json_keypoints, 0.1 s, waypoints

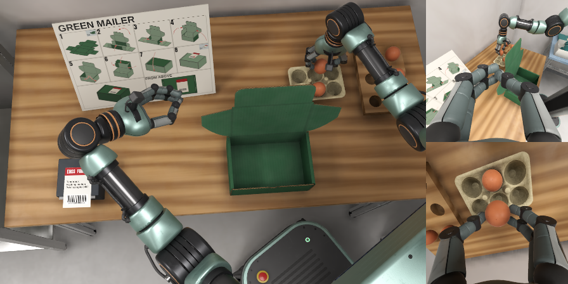R 549 -352 106, 0 0 -100, 72 69 0, 36, tips 0 -27 145, 12 28 147, -12 24 146. L 614 112 394, -5 -91 -41, -100 6 0, 0, tips 0 4 145, 12 -5 146, -12 -4 146. Base. Camera 264 276 1322, 23 -18 -96, -61 -79 0
{"right": {"points": [548.3, -352.3, 226.4, 528.5, -371.4, 106.3, 568.6, -332.8, 106.5], "thumb": [0.0, -26.5, 145.4], "index": [11.5, 28.1, 146.8], "middle": [-11.5, 24.4, 146.3]}, "left": {"points": [620.5, 221.3, 442.4, 603.9, 112.5, 393.5, 623.9, 111.3, 393.6], "thumb": [0.0, 4.0, 144.7], "index": [11.5, -4.8, 146.2], "middle": [-11.5, -4.4, 146.1]}, "base": [0.0, 0.0, 0.000]}

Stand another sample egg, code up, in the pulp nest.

{"right": {"points": [549.4, -351.0, 212.2, 534.6, -365.2, 92.2, 564.4, -336.5, 92.3], "thumb": [0.0, -21.4, 144.3], "index": [11.5, 22.2, 145.4], "middle": [-11.5, 22.7, 145.5]}, "left": {"points": [620.3, 221.2, 443.1, 604.0, 112.6, 393.6, 623.9, 111.6, 393.4], "thumb": [0.0, 2.6, 144.3], "index": [11.5, -4.4, 145.6], "middle": [-11.5, -3.6, 146.0]}, "base": [-0.1, -0.1, 0.000]}
